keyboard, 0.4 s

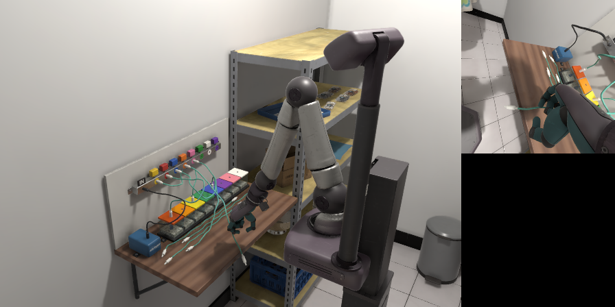R 50 916 1310, 16 98 9, -98 17 -8, 11, tips 17 29 107, 18 66 108, 6 43 74, -10 40 66, -21 39 59. Base. Camera 1854, 0 41 91, 100 0 0

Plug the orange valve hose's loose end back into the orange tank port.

> d1 f32 s1 k3 q14 j6 x1
